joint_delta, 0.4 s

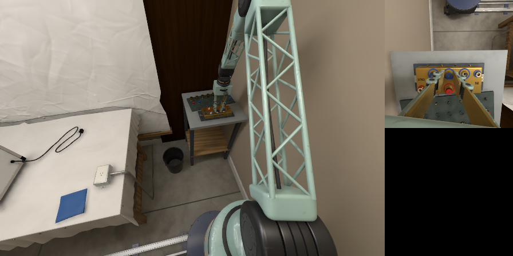R joints 13 54 94 0 31 -4, 846 -188 86, 0 0 -100, 16 99 0, 31. Torso joints 254. Camera 55 194 859, 63 -13 -77, -20 -98 0

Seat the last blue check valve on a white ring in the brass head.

R489496473500531511500
